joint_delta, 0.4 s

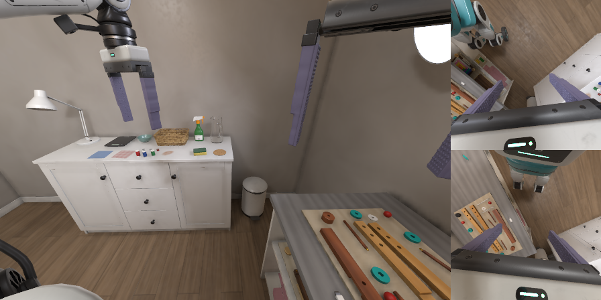R joints 149 1 -110 63 150 -105 58, 373 9 474, 0 0 -100, 0 100 0, 128. L joints -1 137 10 77 136 -106 -2, 360 471 441, 0 0 -100, 0 100 0, 128. Torso joints 351. Base. Head 33 26. Camera 147 51 551, 75 49 -44, 55 -84 0

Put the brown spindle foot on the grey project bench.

R500503500503499502500500 L498502501497500499499500 B499500470
